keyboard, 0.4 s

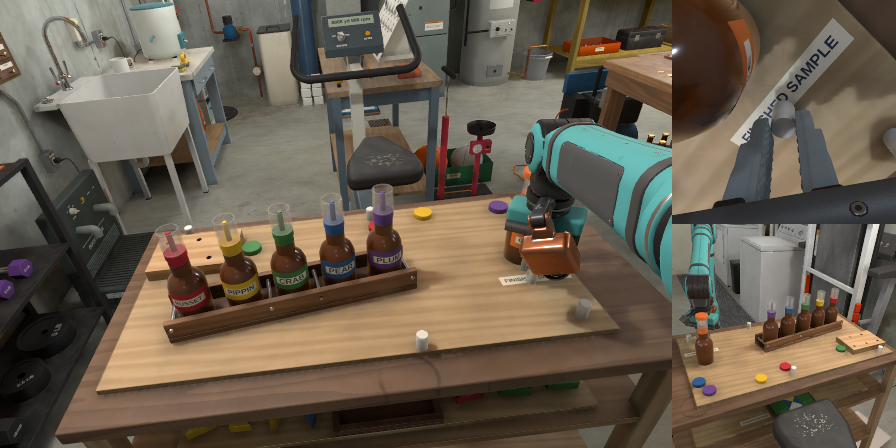R 309 503 569, 0 100 0, 84 0 -54, 18. Camera 553, -5 56 83, 100 8 0

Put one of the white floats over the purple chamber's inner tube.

> a1 r17 e1 x4
